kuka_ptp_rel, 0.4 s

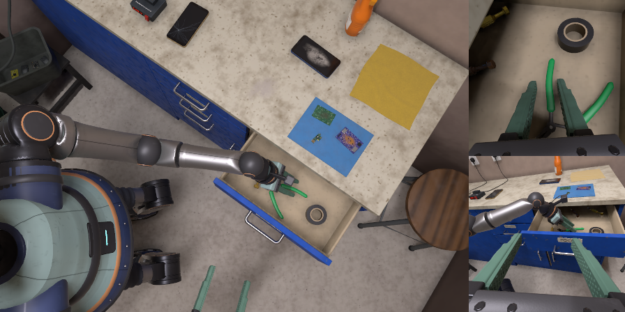R joints 7 26 9 130 -99 81 -15, 406 -137 252, 43 82 -38, 80 -54 -26, 80. L joints 35 -2 -19 64 15 -59 168, 636 64 15, 57 -29 -77, -47 -88 -2, 32. Torso joints 246. Camera 439 -12 1061, 3 19 -98, 99 -16 0

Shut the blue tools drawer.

R: PTP_REL {A1 0.05, A2 -0.44, A3 -4.86, A4 1.01, A5 -6.27, A6 -0.91, A7 1.66}
L: PTP_REL {A1 0.42, A2 -0.01, A3 0.51, A4 4.13, A5 -0.48, A6 -4.46, A7 0.80}
L: GRIP(32.3)
